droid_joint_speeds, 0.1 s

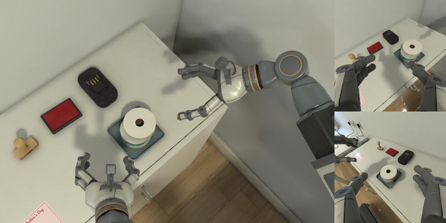R joints 20 92 64 55 -72 22, 643 -181 215, 56 62 -54, 68 -72 -12, 103, tips 0 -60 147, 12 60 148, -12 60 148. L joints -2 90 6 29 -46 38, 644 63 183, 69 -37 -62, -60 -78 -19, 73, tips 0 50 146, 12 -41 147, -12 -41 147. Torso joints 626. Camera 463 124 905, 23 -32 -92, -67 -74 9

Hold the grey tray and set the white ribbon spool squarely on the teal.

[-0.45, -0.09, 0.063, -0.75, 0.17, 0.25, 0.13, 0.000, 0.000, 0.000, 0.000, 0.000, 0.000, 0.000, 0.000, 0.000, -0.36, -0.31, 0.000, -0.46, 0.34, 0.76, 0.56, 0.000, -0.024, 0.000, 0.000, 0.032, 0.000, 0.000, 0.032, 0.000, 0.000]
